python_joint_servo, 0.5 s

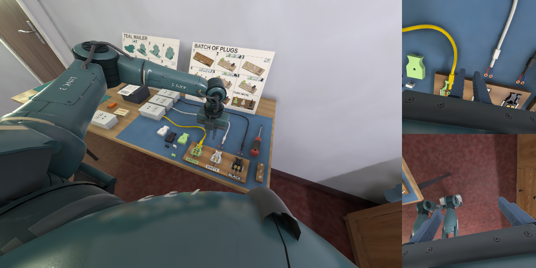R joints -6 111 11 126 110 -82 37, 329 -350 201, 0 0 -100, 0 -100 0, 110. L joints 95 34 -109 99 -89 73 -115, 459 134 53, 0 0 -100, 1 -100 0, 17. Torso joints 356. Base. Head 23 49. Camera 101 30 481, 61 26 -75, 39 -92 0
right.servo_j([-0.099, 1.938, 0.199, 2.195, 1.922, -1.432, 0.654])
right.gripper.move(0.110)
left.servo_j([1.650, 0.589, -1.898, 1.732, -1.549, 1.283, -2.004])
left.gripper.move(0.017)
torso.move(0.356)
base.move(0.000, 0.000, 0.000)
head.move(0.399, 0.849)

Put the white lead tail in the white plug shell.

left.servo_j([1.591, 0.382, -1.864, 1.457, -1.520, 1.289, -2.076])
left.gripper.move(0.020)
head.move(0.397, 0.849)
